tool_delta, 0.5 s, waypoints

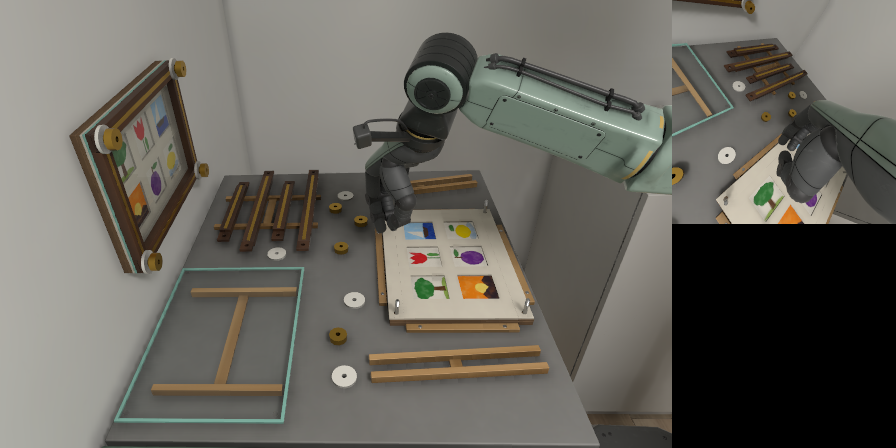R 70 429 586, 6 97 -24, -31 24 92, 21, tips 22 48 129, 27 88 150, 5 88 150, -16 92 145. Base. Camera 1306, -2 58 81, 100 4 0

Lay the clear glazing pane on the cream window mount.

R563479506516523570500t500500500i500500500m500500500r500499500 B500500500
